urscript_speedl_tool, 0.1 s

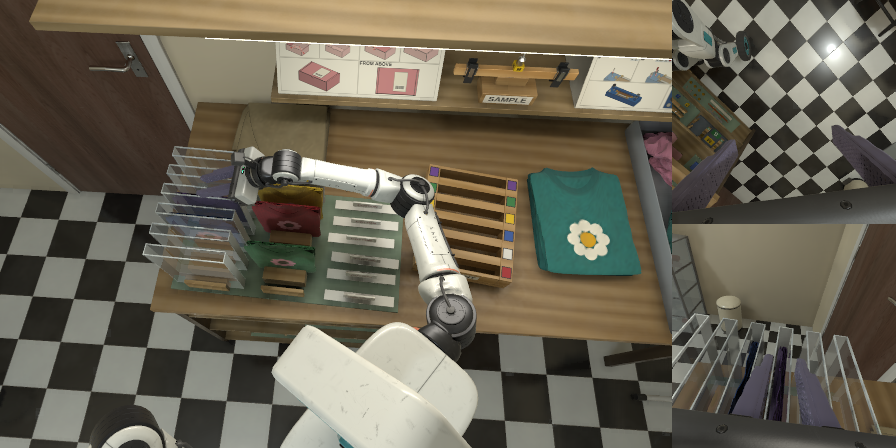R -331 968 512, -85 52 9, 11 -1 99, 31. L -451 921 -276, -2 100 10, -62 6 -78, 128. Base. Camera 1253, 0 92 39, 100 1 0

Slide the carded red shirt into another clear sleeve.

speedl(in_tool([-0.098, -0.001, -0.194, 0.02, -0.59, 0.02]), a=5) # right
rq_move(172) # right
speedl(in_tool([0.000, 0.000, 0.000, 0.00, 0.00, 0.00]), a=5) # left
rq_move(0) # left
set_base([0.000, 0.000, 0.00])
